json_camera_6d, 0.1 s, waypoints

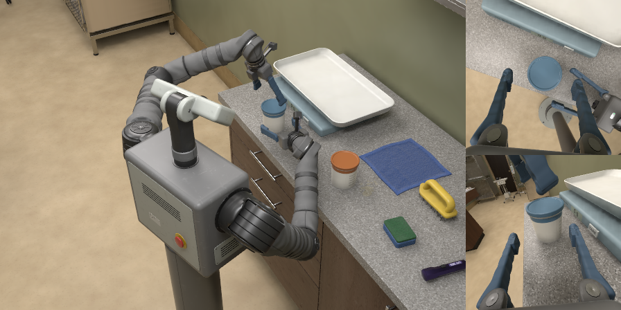R 169 -106 2246, -30 -37 88, 95 -24 22, 106. L 134 -224 2247, 32 58 75, 62 47 -63, 124. Camera 1418, -5 -77 -63
{"right": {"position": [0.169, -0.106, 2.246], "rotation": [-0.131, -0.898, -0.420, 0.946, -0.241, 0.218], "gripper": 0.106}, "left": {"position": [0.134, -0.224, 2.247], "rotation": [0.720, -0.661, 0.212, 0.619, 0.472, -0.628], "gripper": 0.124}}

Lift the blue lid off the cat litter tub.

{"right": {"position": [0.168, -0.108, 2.248], "rotation": [-0.130, -0.897, -0.421, 0.946, -0.239, 0.217], "gripper": 0.106}, "left": {"position": [0.135, -0.222, 2.248], "rotation": [0.720, -0.661, 0.211, 0.618, 0.473, -0.628], "gripper": 0.124}}
